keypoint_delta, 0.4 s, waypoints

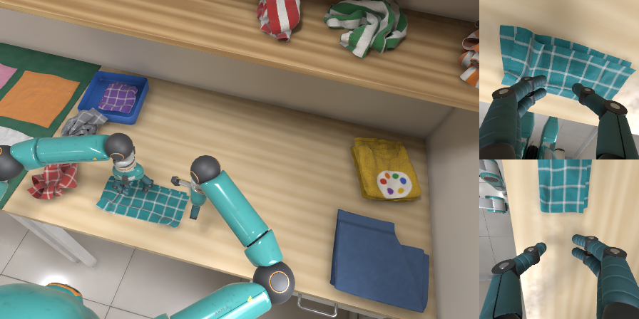R -73 928 423, -14 99 7, 20 -4 98, 39, tips 0 -29 146, 12 28 147, -12 28 147. L -280 982 494, -2 100 -3, 100 2 -2, 39, tips 0 29 145, 12 -27 147, -12 -28 147. Base. Camera 1842, 5 84 53, 100 -6 0

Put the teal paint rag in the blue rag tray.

R507498496502500504500501495t500500500i500499500m500500500 L512522494492501495504500517t500500500i500501500m500501500
